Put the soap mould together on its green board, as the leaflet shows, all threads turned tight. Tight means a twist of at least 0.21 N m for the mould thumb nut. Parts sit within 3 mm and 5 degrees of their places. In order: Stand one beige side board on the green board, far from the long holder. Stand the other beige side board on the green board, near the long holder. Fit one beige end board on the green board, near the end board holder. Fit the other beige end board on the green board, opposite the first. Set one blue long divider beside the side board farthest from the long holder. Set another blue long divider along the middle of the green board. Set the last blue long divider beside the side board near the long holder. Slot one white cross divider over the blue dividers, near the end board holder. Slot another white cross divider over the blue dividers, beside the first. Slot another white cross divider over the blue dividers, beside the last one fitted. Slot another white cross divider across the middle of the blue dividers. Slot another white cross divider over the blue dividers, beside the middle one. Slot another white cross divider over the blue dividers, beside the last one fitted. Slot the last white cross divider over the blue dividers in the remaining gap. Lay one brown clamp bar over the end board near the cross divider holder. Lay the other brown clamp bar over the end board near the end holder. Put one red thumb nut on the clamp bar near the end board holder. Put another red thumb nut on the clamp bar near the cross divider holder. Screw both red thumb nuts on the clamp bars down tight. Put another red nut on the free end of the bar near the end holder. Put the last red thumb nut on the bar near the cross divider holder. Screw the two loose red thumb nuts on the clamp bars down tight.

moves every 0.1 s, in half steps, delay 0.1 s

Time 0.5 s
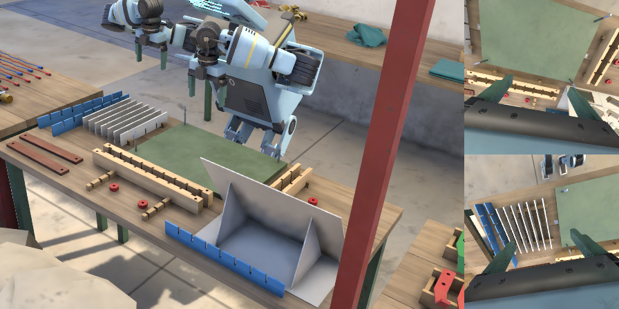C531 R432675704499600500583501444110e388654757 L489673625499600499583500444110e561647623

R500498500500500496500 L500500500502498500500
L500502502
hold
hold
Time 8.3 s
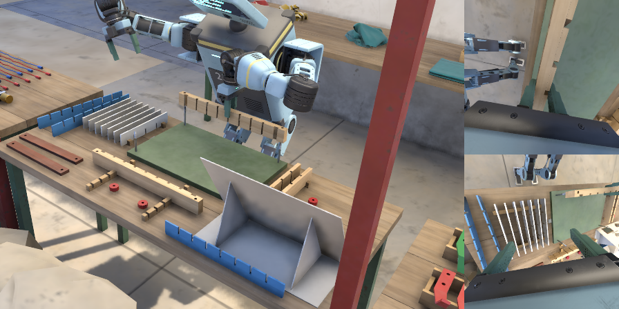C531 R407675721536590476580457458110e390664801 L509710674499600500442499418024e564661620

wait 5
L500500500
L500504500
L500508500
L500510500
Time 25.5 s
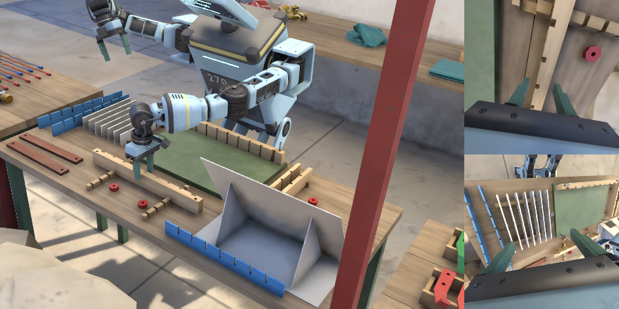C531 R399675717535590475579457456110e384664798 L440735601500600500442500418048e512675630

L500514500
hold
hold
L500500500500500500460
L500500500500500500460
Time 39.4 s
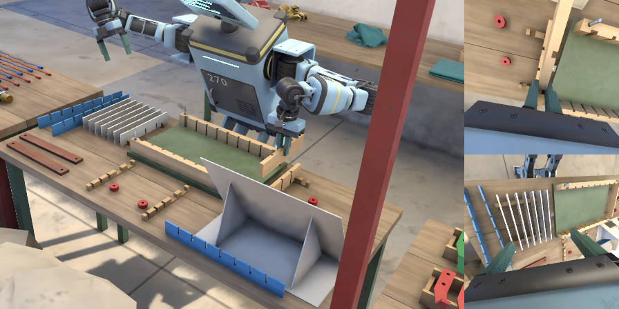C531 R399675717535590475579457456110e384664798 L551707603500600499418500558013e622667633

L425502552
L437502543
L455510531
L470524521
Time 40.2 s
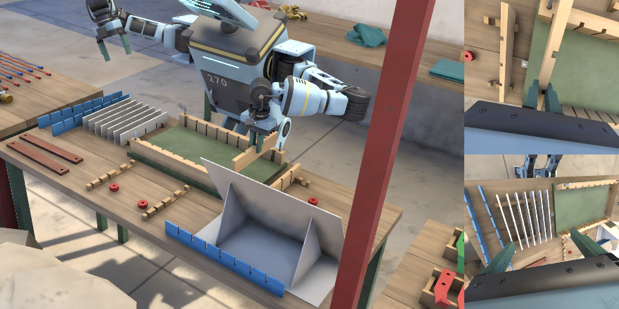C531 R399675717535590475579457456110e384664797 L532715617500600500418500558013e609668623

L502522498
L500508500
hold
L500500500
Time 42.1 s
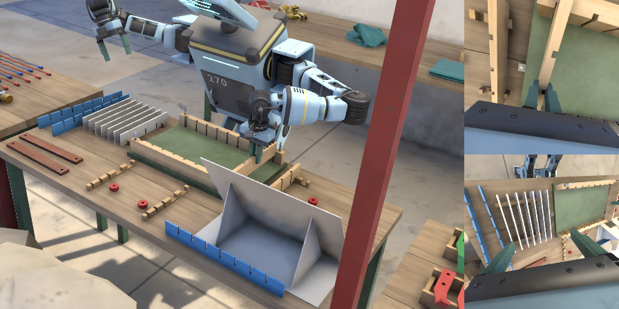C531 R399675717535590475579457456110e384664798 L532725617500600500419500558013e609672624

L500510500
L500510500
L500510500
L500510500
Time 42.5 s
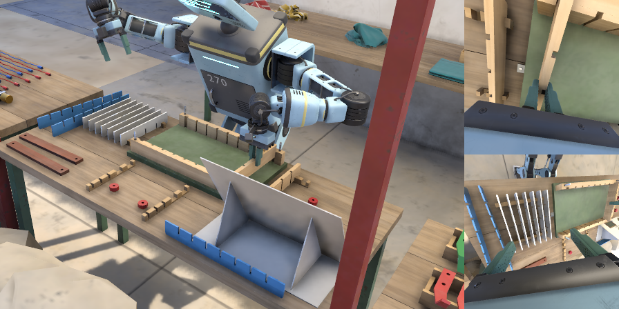C531 R399675717535590475579457456110e384664798 L532727617500600500419500558013e610672624

L500510500
L500510500
L500510500
L500512500
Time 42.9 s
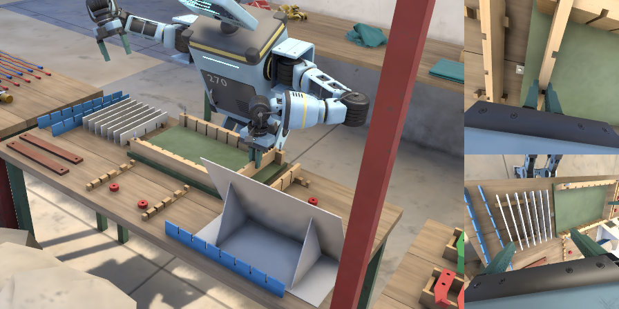C531 R399675717535590475579457456110e384664798 L532730617499600500419500558013e610673624

L500512500
L500510500
L500510500
L500510500
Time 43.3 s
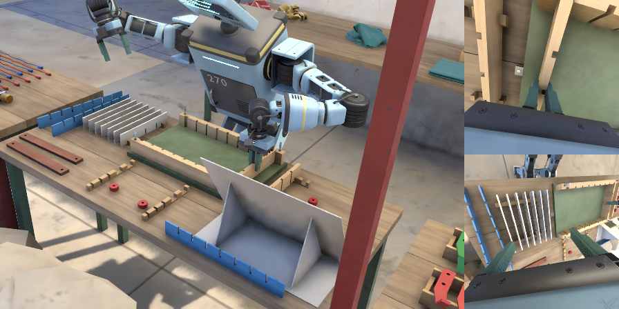C531 R399675717535590475579457456110e384664798 L532732617500600500419500558013e609674624

L500508500
hold
hold
L500504500500500500517
hold
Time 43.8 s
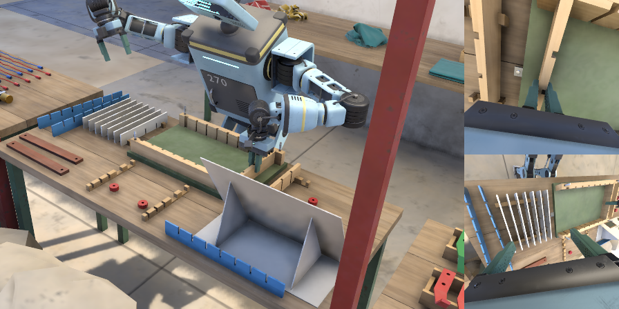C531 R399675718535590475579457456110e384664798 L532733617500600500419500558013e609674624

hold
L500500500
L500492500
L500474500e502486500
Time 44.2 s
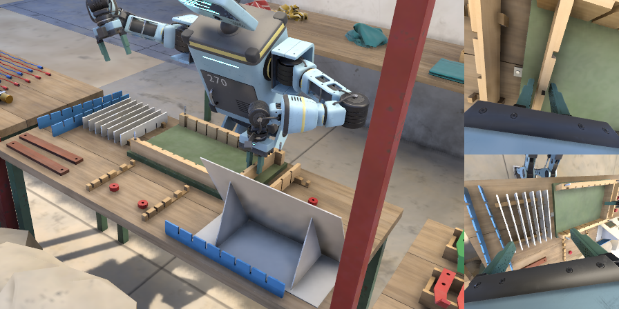C531 R399675717535590475579457456110e384664798 L532734617500600500419500558030e609674624

L506456496500500500508e504480502
L524448483e518478512
L545456469
L565476454
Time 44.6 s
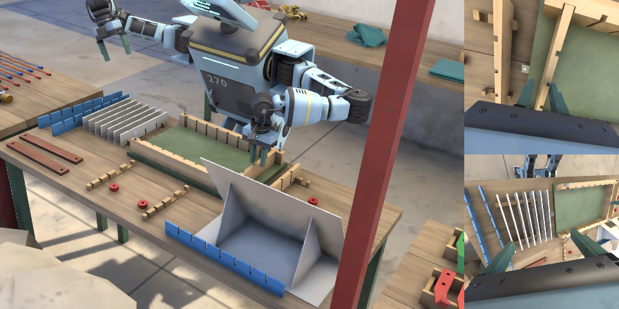C531 R399675717535590475579457456110e384665797 L536724614500600500419500558030e611671625

L573496448
L567504450500498500500
L553508463
L533514477
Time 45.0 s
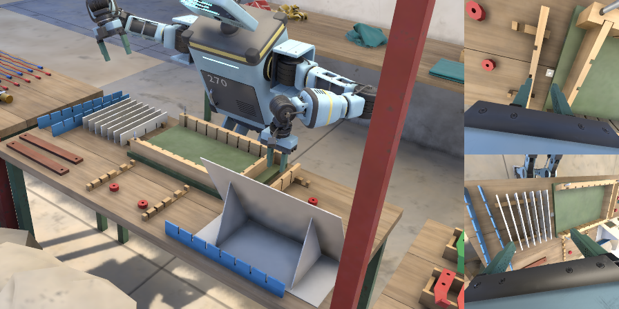C531 R399675717535590475579457456110e384665797 L551723604500600500418500558038e621670633

L516516488
L506510496
hold
hold
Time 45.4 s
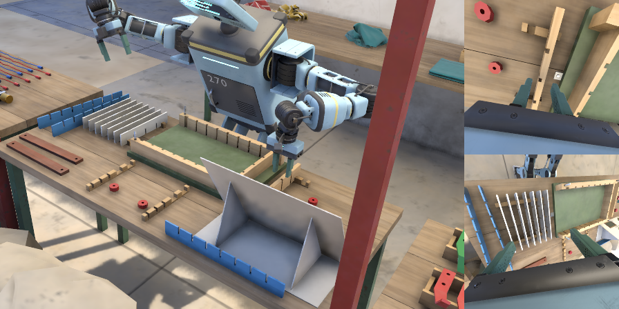C531 R399675717535590475579457456110e384665797 L554726601500600500418500558038e624670635

hold
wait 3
L498514500
L500530500
L500540500
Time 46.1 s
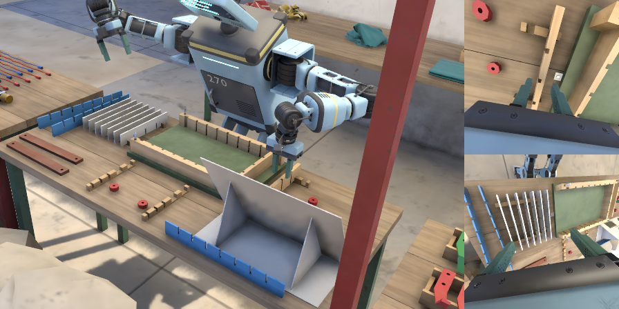C531 R399675718535590475579457456110e384665797 L554728601500600500418500558038e624670635

L500540500
L500534500
L500526500
L500514500
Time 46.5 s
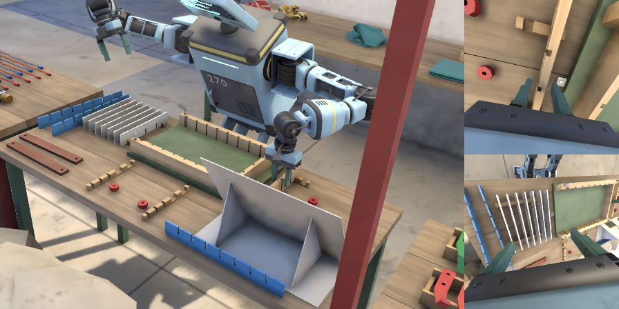C531 R399675717535590475579457456110e384665797 L554736601500600500418500558038e623672635

hold
hold
L500500502500500500462
hold
L500500500
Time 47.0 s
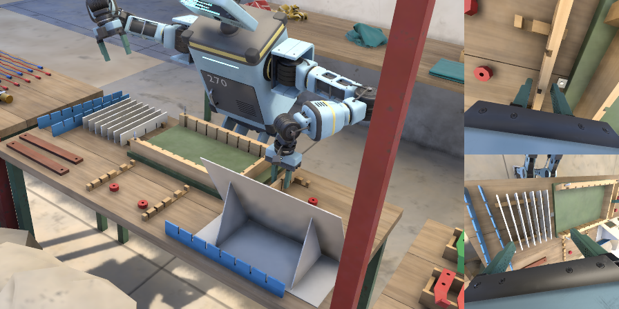C531 R399675717535590475579457456110e384665797 L554737602500600500418500558030e623672635

hold
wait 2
L500496500
L500480500
L500460500
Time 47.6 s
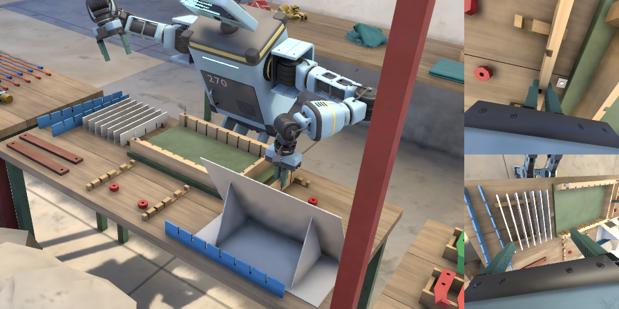C531 R399675717535590475579457456110e384665797 L554737601500600500418500558013e623672635

L498444500
L496436502
L492434504
L486436508
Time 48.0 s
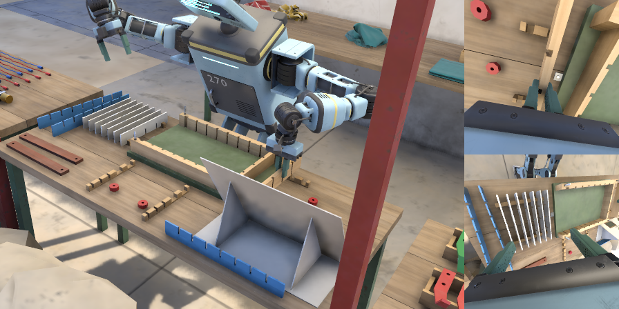C531 R399675717535590475579457456110e384665797 L554726602500600500418500558013e624671635

L478442515
L470448521
L461456529e475486477
L451464535e467486473
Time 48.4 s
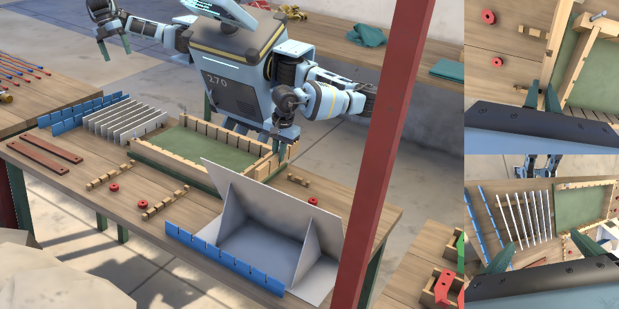C531 R399675717535590475579457456110e384664797 L548711605500600499418500557013e619668631

L435476546e451488463
L421488556
L413494560
L413498560
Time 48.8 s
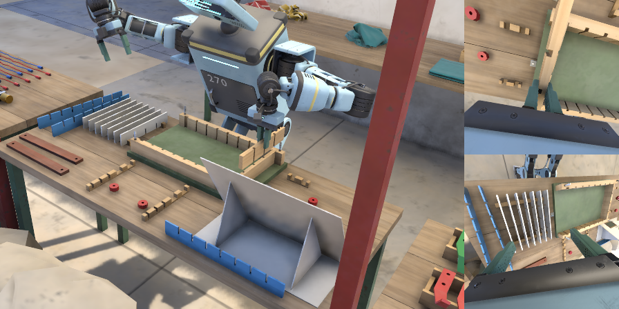C531 R399675717535590475579457456110e384664797 L535707615500600500418500557013e610666624

L413500562
L413500562500502500500e403490462
L413500562e397482470
L411498560
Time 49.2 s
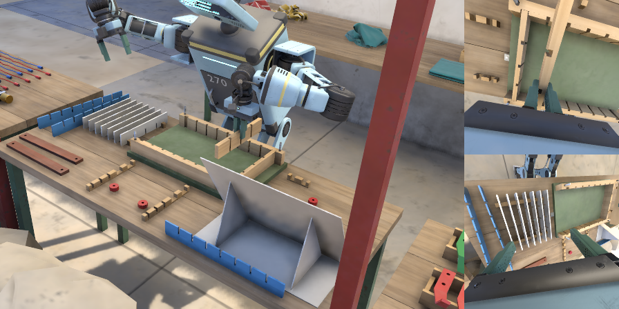C531 R399675717535590475579457456110e384665797 L515707628500600500418500558013e591665615

L411498560
L413502562
L413498560e390486501
L413500560
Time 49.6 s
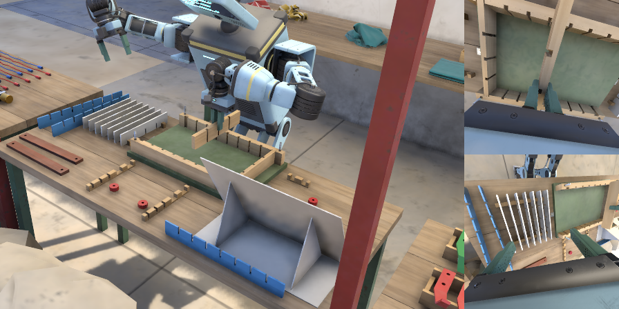C531 R399675717535590475579457456110e384664798 L496707642500600500419500558013e566663611

L413498562
L413498562
L413500562
L415500560e405488538
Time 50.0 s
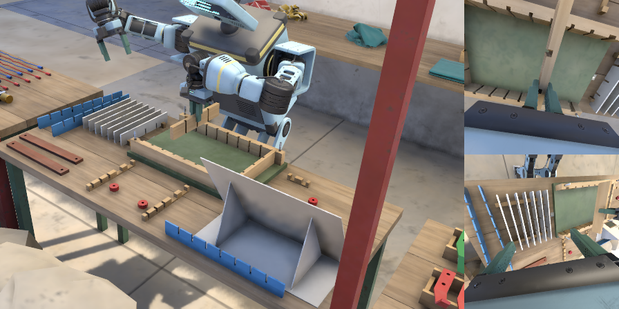C531 R399675717535590475579457456110e384664797 L474707658500600500419500558013e535661616

L423502554
L433506546
L447510535500500502500
L459512527
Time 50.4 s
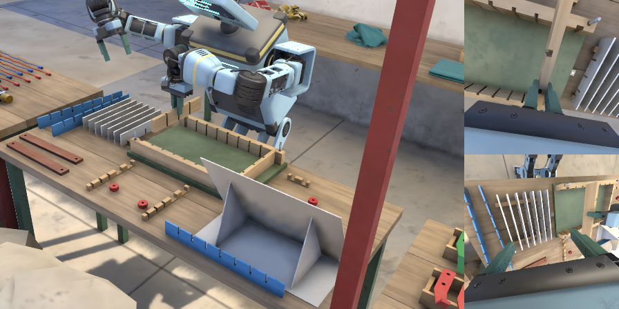C531 R399675718535590475579457456110e384664797 L459707668500600501419500558013e522660623

L467516525
L470520521
L474526517
L480532514
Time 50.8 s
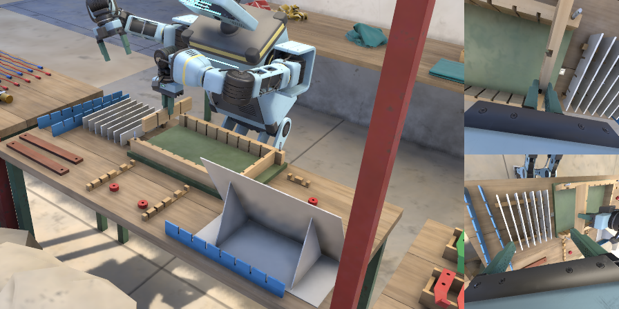C531 R399675717535590475579457456110e384664797 L450712674499600500419499558013e513663629

L488532510
L494528504
L498516502
L500504500
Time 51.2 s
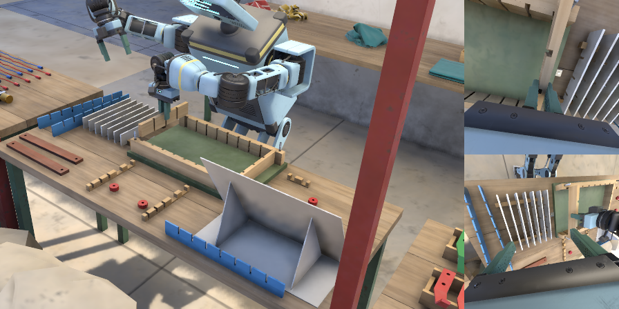C531 R399675717535590475579457456110e384664797 L448719676499600501419499558013e511666630

hold
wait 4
L500502500
L502506502
L502508502e500498500
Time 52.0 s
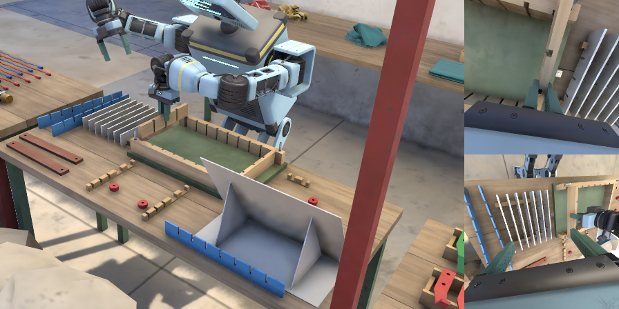C531 R399675717535590475579457456110e384664797 L448719676499600501419499558013e511667630

L502510500e500498500
L500510500
L500510500502500500500
L500510500
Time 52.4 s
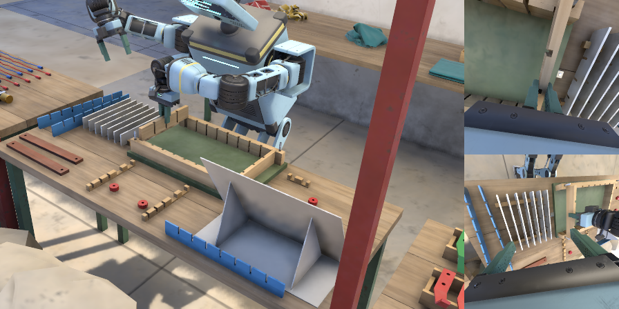C531 R399675717535590475579457456110e384664797 L448721676499600501419499558013e511667630

L500512500
L500512500
L500510500
L500510500
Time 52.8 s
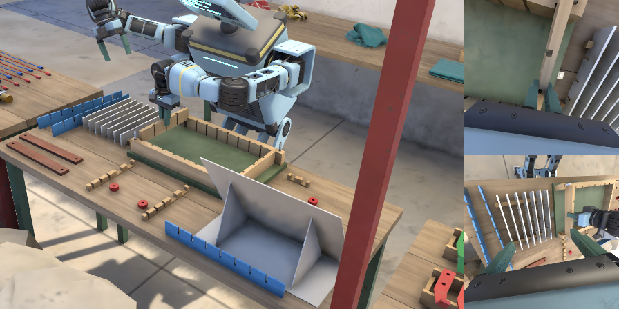C531 R399675717535590475579457456110e384664797 L448724676499600501419499558013e511668630

L500510500
L500510500
L500510500
L500510500
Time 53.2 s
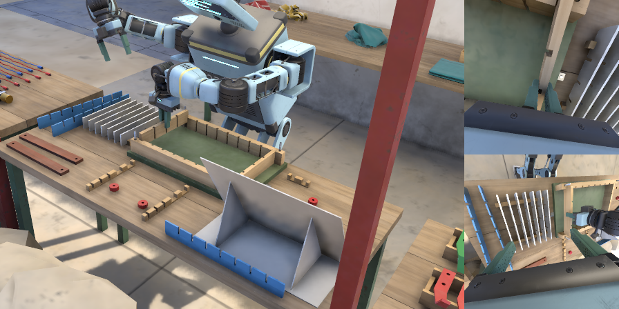C531 R399675717535590475579457456110e384664797 L448726676499600501419499558013e511670630

L500510500
L500512500
L500512500
L500510500
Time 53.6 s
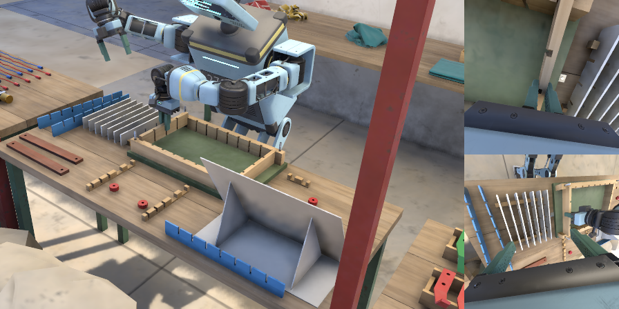C531 R399675717535590475579457456110e384664797 L448729676499600501419499558013e511672630

L500510500
L500510500
L500510500
L500510500
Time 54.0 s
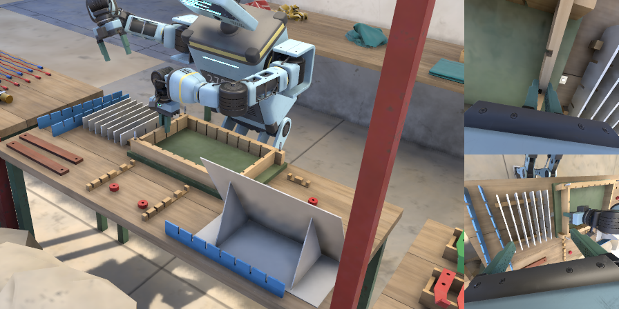C531 R399675717535590475579457456110e384664797 L448731676499600501419499558013e511673630

L500510500
L500508500
hold
hold
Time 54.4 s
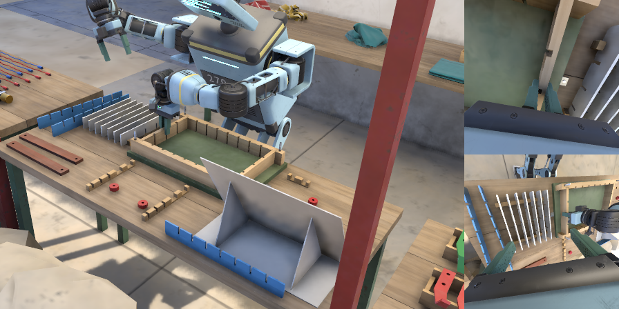C531 R399675717535590475579457456110e384664797 L448733676499600501419499558013e511674630

L500502502500500500517
hold
hold
hold
R494506502502500502460 L500492500
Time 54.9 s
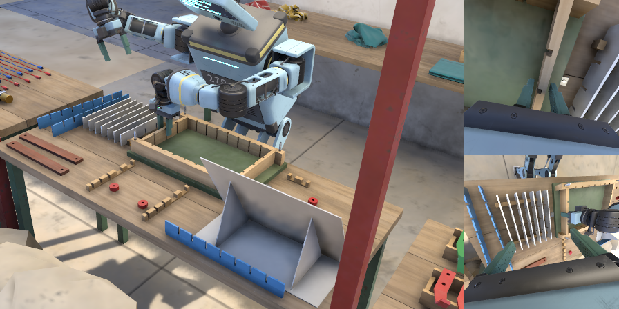C531 R399675717535590475579457456110e384664797 L448734676499600501419499558030e511674630

R478518507504504506460 L500472498
R454534511508506510460 L508452494
R428554520512510516460 L526440483502498502500e527464477
R411570524516512520460 L547442469506496504500e559466457
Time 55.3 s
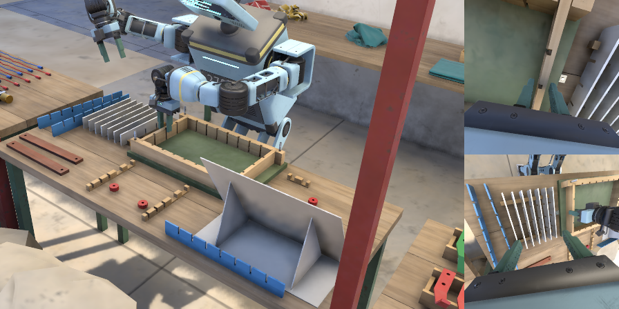C531 R392681719529593478580464452067e385666799 L450726676499600501419498558030e514669628

R405576526519514524469 L575454452508496508500
R405576526521514524500 L593464442508494510500
R411576526523516525500 L599466438510494508500
R423572524521514524500 L599466440510494508500
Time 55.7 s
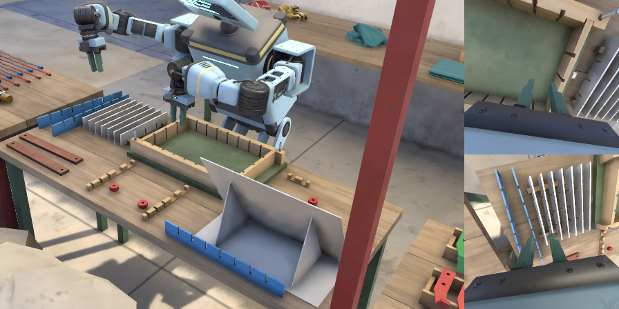C531 R371697725512599490578485440029e385668800 L467716664492599507417490554030e538667615

R440564517516510518500 L599468440510494510500e641500469
R456558513510508512500 L599468440510494510500e646498483
R468558509504504506500 L599466440510494508500e652498495
R476560507 L599466440508494508500e646500511
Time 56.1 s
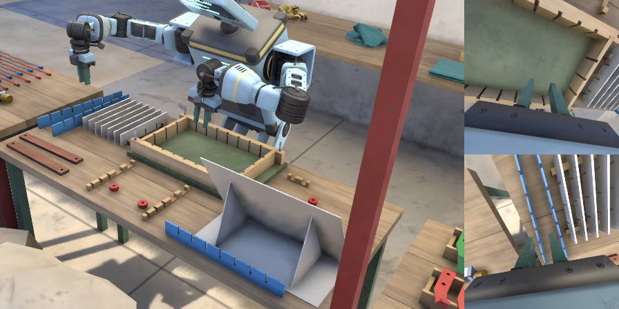C531 R360710729501600500575499433029e385669800 L486709652485598513416480550030e562667611

R482560504 L599466440508494510500e647502527
R486556504 L599466440510494510500e645500541
R494546502 L599468438510494510500
R498530500 L597466438508494510500
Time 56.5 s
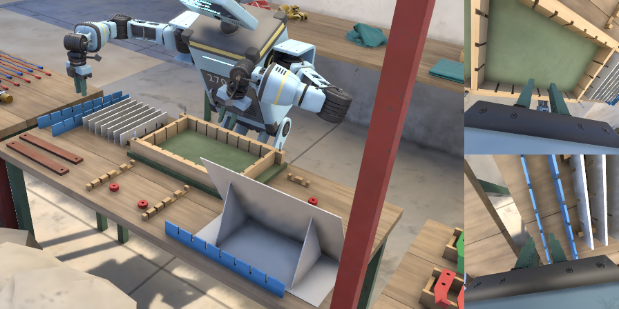C531 R355723730500600501575500433029e385671800 L508702639477595518415471544030e595667616

R500514500 L595466440508494510500
R500504500 L589468444508494510500
L577474452506496508500
L559478461504496506500
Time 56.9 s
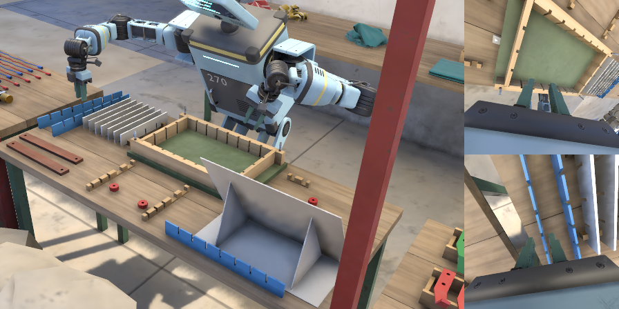C531 R355727730500600500575500433029e385671800 L531694624467592523416460537030e621667633

L541484473504498504500
L526492483502498502500
L510496492
hold
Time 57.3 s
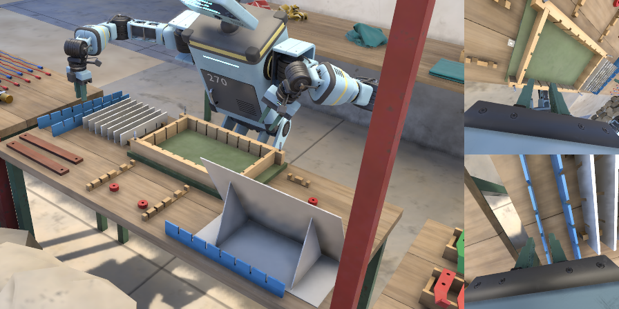C531 R355727730500600500575500433029e385671800 L539691619464590524417457535030e625666637

hold
L500502500
hold
hold
hold
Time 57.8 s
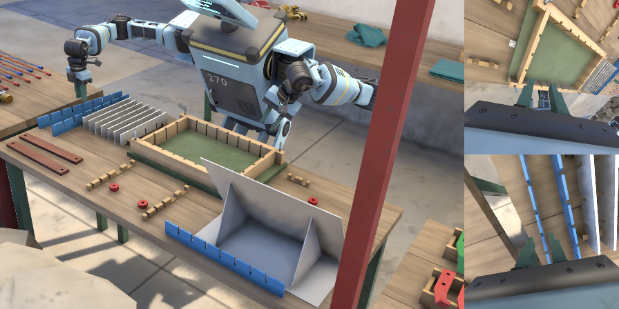C531 R355727730500600500575500433029e385671800 L539691619464590524417457535030e625666637

R500514500
R500528500
R500538500
R500540500
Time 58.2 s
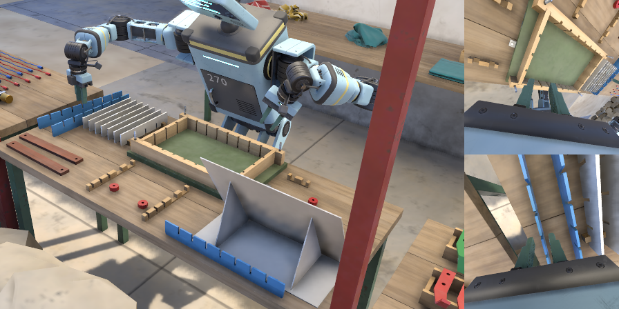C531 R355731730500600501575500433029e385672800 L539691619464590524417457535030e625666637

R500534500
R500524500500500502471
R500514500
hold
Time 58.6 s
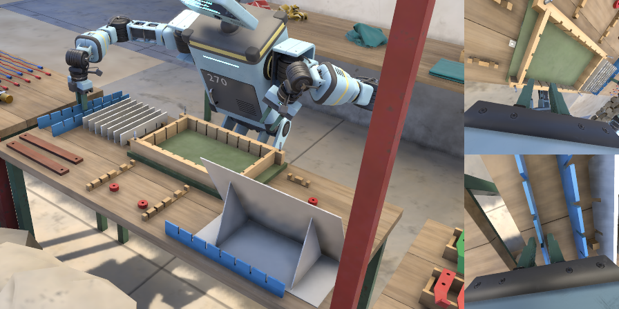C531 R355738730499600501575501433016e385673800 L539691619464590524417457535030e625666637

hold
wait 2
R500496500
R500478500
R500458500
